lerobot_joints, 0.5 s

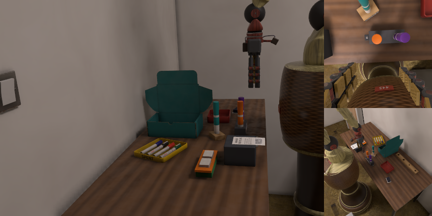R joints -2 -16 44 131 0 22 6, 303 10 246, 0 0 -100, -6 -100 0, 80. Torso joints 366. Base. Camera 354 1453 531, 23 -94 -26, -97 -22 -7
{"j1.pos": -2.0, "j2.pos": -16.5, "j3.pos": 43.7, "j4.pos": 130.8, "j5.pos": -0.1, "j6.pos": 21.8, "j7.pos": 5.6, "grip.pos": 61, "t1.pos": 366.4, "forward.pos": 0.0, "left.pos": 0.0, "turn_left.pos": 0.0}

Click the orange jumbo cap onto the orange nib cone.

{"done": true}
